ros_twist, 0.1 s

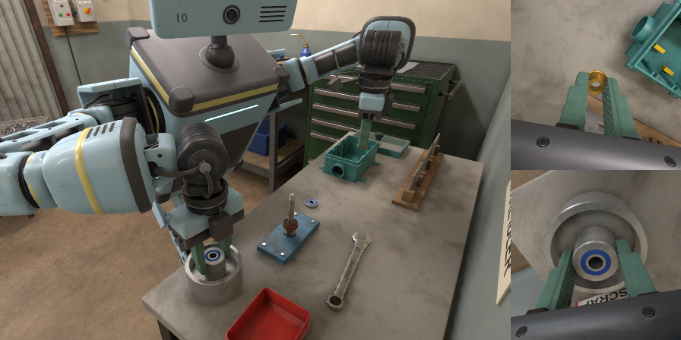R 434 -256 924, 0 0 -100, 0 100 0, 41. L 444 184 1017, -1 0 -100, -50 86 0, 16. Base. Camera 769 -451 1323, -65 57 -50, 67 74 -1

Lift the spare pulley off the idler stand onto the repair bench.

right_twist: {linear: {x: 0.000, y: -0.001, z: -0.010}, angular: {x: 0.00, y: 0.00, z: 0.00}}
right_gripper: {position: 0.055}
left_twist: {linear: {x: 0.000, y: 0.000, z: 0.000}, angular: {x: 0.00, y: 0.00, z: 0.00}}
left_gripper: {position: 0.008}
cmd_vel: {linear: {x: 0.000, y: 0.000}, angular: {z: 0.00}}
